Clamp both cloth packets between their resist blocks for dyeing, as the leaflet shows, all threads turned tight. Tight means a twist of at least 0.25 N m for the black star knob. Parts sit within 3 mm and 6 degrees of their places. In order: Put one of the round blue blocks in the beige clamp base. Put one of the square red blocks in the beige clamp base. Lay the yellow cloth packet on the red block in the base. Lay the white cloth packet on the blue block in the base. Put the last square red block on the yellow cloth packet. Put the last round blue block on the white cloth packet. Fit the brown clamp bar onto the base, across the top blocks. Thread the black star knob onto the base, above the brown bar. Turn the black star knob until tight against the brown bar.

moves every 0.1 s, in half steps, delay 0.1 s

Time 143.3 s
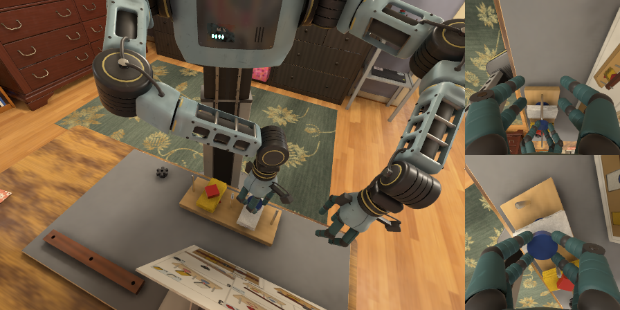C547 R527631334500600500425500434025t519479630i519520631m481521631r481479631e458549347 L572624315477597511460500409049t519532631i519468631m481468631r481532631e617534373

hold
R500512503
R500522503
R500530503
R500532503
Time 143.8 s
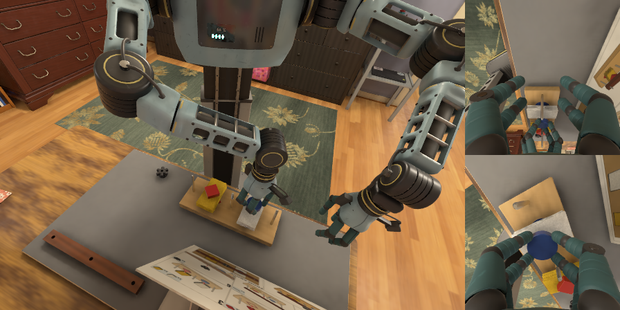C547 R527634334500600500425500434025t519479630i519520631m481521631r481479631e459550348 L572624315477597511460500409049t519532631i519468631m481468631r481532631e617534373

R500530503
R502526504
R503518503
hold
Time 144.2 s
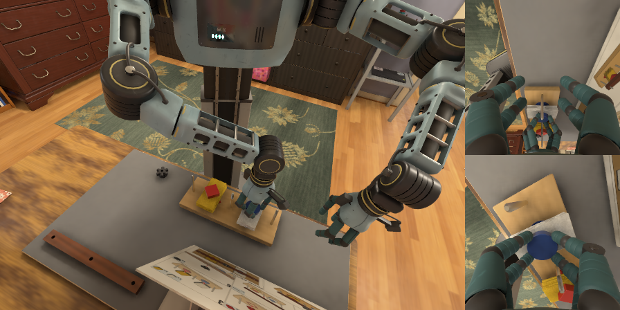C547 R527638334500600500425500434024t519479630i519520631m481521631r481479631e460553349 L572624315477597511460500409049t519532631i519468631m481468631r481532631e617534373

hold
hold
R500502503t500505498i500492497m500491497r500509497
Rt500502499i500497499m500497499r500503499
R500498503t500499500i500501500m500501500r500499500
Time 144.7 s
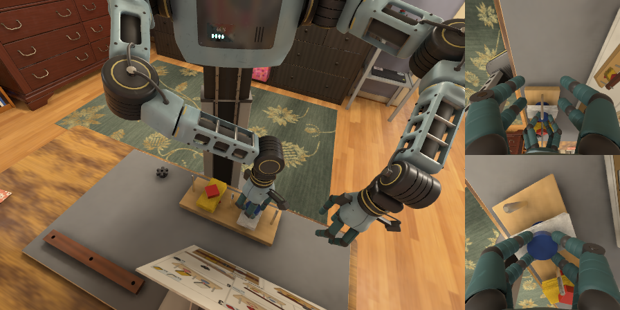C547 R527638334500600500425500434025t519479630i519521630m481521631r481479631e460553349 L572624315477597511460500409049t519532631i519468631m481468631r481532631e617534373

R502494504t500497500i500503500m500503500r500497500
R502484504t500495500i500505500m500505500r500495500
R499472504500498500500t500487500i500513500m500513500r500487500
R483452501500496500500t500489501r500489500
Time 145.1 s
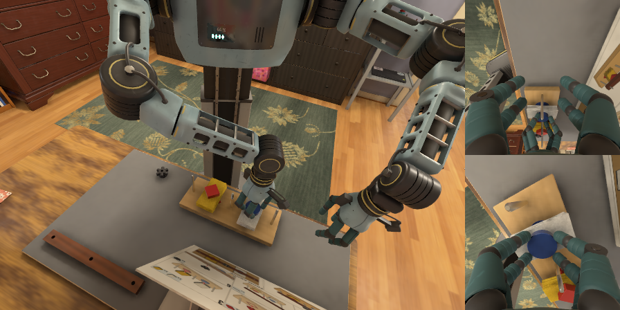C547 R527636334500600500425500434036t519473630i519526631m481526631r481473631e459551348 L572624315477597511460500409049t519532631i519468631m481468631r481532631e617534373

R460436501500494500500i500509500m500508500r500492500
R426438500500492500500i500504500r500497500
R397454499499488501500
R377476497500486503500
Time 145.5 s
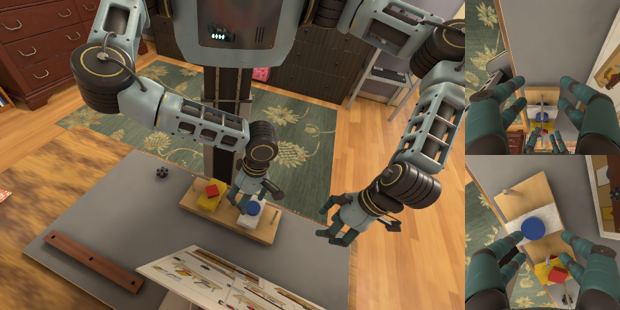C547 R517626334501600499428500431052t519466631i519534631m481534631r481466631e447545346 L572624315477597511460500409049t519532631i519468631m481468631r481532631e617534373

R368494497501486501500
R365508498501486501500
R364516493501486501500
R365520489500486503500
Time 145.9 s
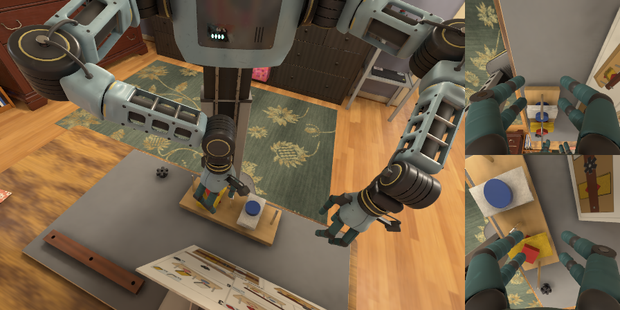C547 R495626333501600499434500425052t519466631i519534631m481534631r481466631e427542349 L572624315477597511460500409049t519532631i519468631m481468631r481532631e617534373

R366522485502486504500
R368522478501486501500
R369522471501486501500
R373522463501486501500e436488545
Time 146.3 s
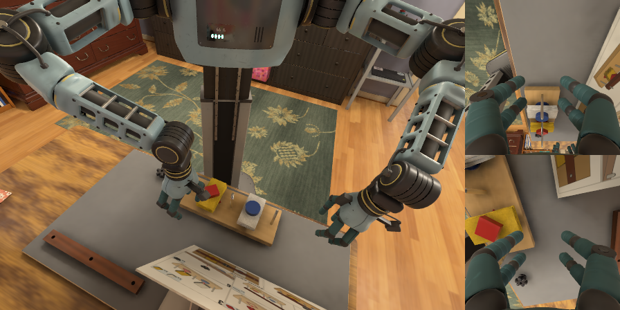C547 R472629329501600500440500420052t519466631i519534631m481534631r481466631e410539357 L572624315477597511460500409049t519532631i519468631m481468631r481532631e617534373

R375522458500486503500e449488540
R378520449500486503500e463492531
R381520443499486501500e473500526
R383520438499484501500e485504516
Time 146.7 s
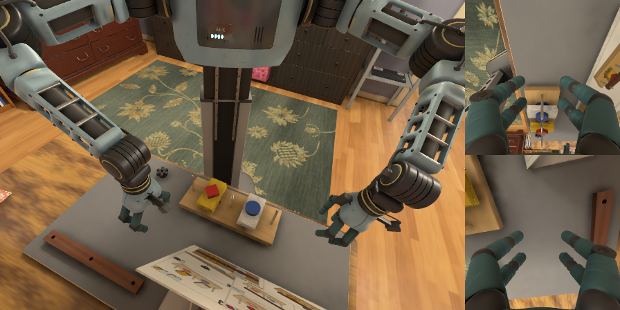C547 R451633320500600500447501415052t519466631i519534631m481534631r481466631e402537364 L572624315477597511460500409049t519532631i519468631m481468631r481532631e617534373

R386522435499484501500
R389526434499486501500
R392530437499486501500
R405534444499488501500
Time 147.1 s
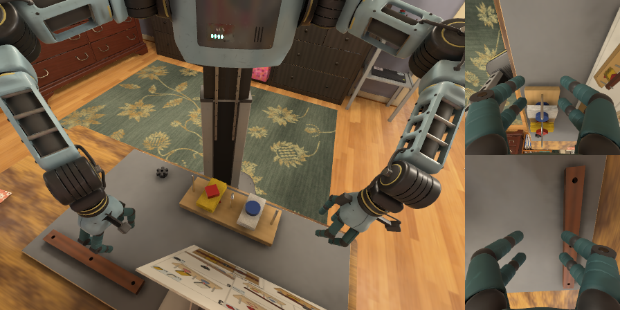C547 R432637308500600500455501411052t519466631i519534631m481534631r481466631e401538366 L572624315477597511460500409049t519532631i519468631m481468631r481532631e617534373

R421538456499488501500
R450538472
R471536487499494501500
R491524497
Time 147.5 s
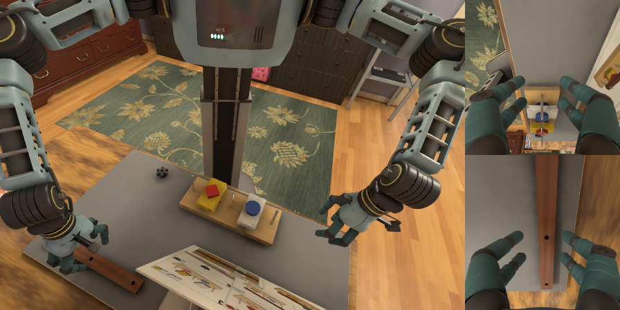C547 R421644302500600501459501409052t519466631i519534631m481534631r481466631e404542364 L572624315477597511460500409049t519532631i519468631m481468631r481532631e617534373

hold
hold
hold
R503498506
hold
